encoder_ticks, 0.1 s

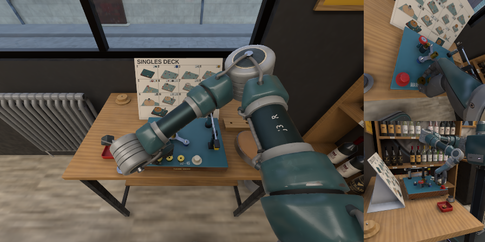R joints 102 17 -113 124 -112 99 -34, 420 -13 865, 0 -1 -100, 78 -63 0, 9, tips 15 30 124, 16 64 125, 6 44 64, -10 41 57, -22 41 52. Torso joints 620. Base. Camera 131 -23 1343, 68 -18 -71, -26 -97 0
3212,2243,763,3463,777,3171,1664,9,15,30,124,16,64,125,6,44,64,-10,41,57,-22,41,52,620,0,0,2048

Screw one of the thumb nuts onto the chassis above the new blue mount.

3230,2254,774,3473,782,3167,1636,0,16,40,122,17,55,123,6,45,63,-10,42,56,-21,42,52,620,0,0,2048
